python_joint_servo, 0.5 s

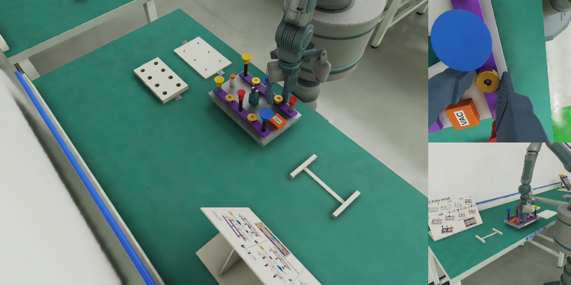R joints -22 37 132 10 12 -48, 378 153 896, -3 2 -100, -87 49 4, 35. Torso joints 281. Base. Camera 941 550 1652, -31 -45 -84, -79 61 -3
arm.servo_j([-0.393, 0.649, 2.313, 0.177, 0.203, -0.835])
arm.gripper.move(0.035)
torso.move(0.281)
base.move(0.000, 0.000, 0.000)

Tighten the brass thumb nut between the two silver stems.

arm.servo_j([-0.387, 0.645, 2.319, 0.062, 0.214, -1.402])
